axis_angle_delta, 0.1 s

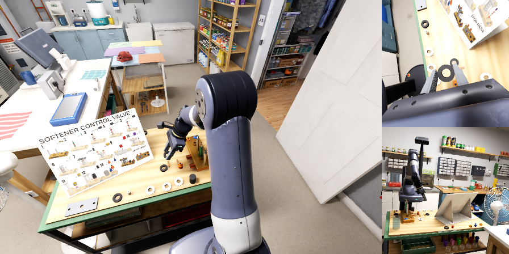R 494 121 167, -3 47 -88, 100 6 0, 40. Base. Camera 22 133 759, 71 -19 -68, -25 -97 0

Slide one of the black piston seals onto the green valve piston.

position: 0.9 -4.9 1.1; rotation: -0.97 0.21 0.13 0.3; gripper: 3.0
base: 0.0 0.0 0.0
